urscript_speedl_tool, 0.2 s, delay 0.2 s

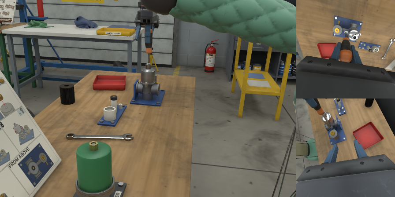R -18 241 1415, -19 75 -63, -96 0 29, 50. L 7 215 1228, 0 100 0, -19 0 -98, 29. Camera 467, 1 36 93, 100 -2 0

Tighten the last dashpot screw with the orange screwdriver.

speedl(in_tool([0.000, 0.000, 0.000, 0.00, 0.00, 0.00]), a=5) # right
rq_move(139) # right
speedl(in_tool([0.002, -0.010, 0.000, 0.00, 0.01, 1.68]), a=5) # left
rq_move(255) # left
